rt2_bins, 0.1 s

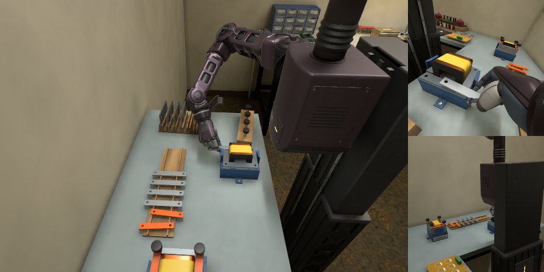R 253 -145 66, -47 4 -88, 2 100 3, 8, tips 13 25 104, 13 54 105, 5 38 52, -8 36 47, -18 35 43. Base. Camera 279 477 662, 4 -75 -66, -100 -6 1

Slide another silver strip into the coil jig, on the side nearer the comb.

0 128 127 128 128 128 128 215 128 127 128 128 129 128 128 128 128 128 128 128 128 128 128 128 128 128
